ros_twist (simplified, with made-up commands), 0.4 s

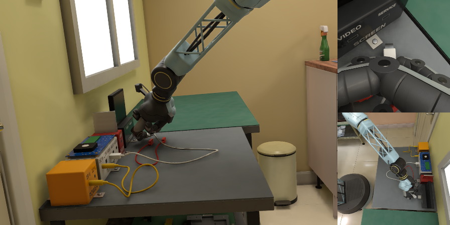R 814 -381 829, 18 -64 -75, -87 -45 18, 12, tips 0 -24 164, 30 -54 60, 0 12 173, -30 -55 59. Camera 1006 782 1126, -22 -96 -20, -97 24 -10

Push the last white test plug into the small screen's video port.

twist: {linear: {x: 0.010, y: 0.007, z: 0.013}, angular: {x: 0.08, y: -0.05, z: 0.41}}
gripper: {position: 0.000}
thumb: {thumb_x: 0.000, thumb_y: 0.000, thumb_z: 0.000}
index: {index_x: 0.000, index_y: 0.000, index_z: 0.000}
middle: {middle_x: 0.000, middle_y: 0.000, middle_z: 0.000}
ring: {ring_x: 0.000, ring_y: 0.000, ring_z: 0.000}
